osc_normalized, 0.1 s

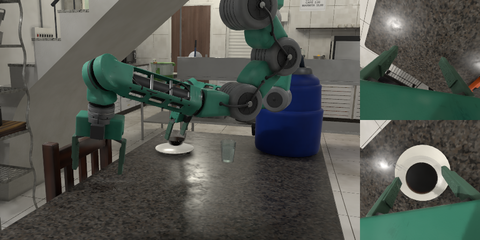R 389 -317 863, 35 -14 -93, -37 -93 0, 100. L 333 463 974, 15 -8 -99, -94 -33 -12, 104. Base. Camera -136 1231 1283, 30 -93 -21, -95 -31 1

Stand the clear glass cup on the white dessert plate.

[-0.001, -0.004, -0.031, 0.000, 0.000, 0.000, -0.75, 0.000, 0.000, 0.000, 0.000, 0.000, 0.000, -1.00, 0.000, 0.000, 0.000]
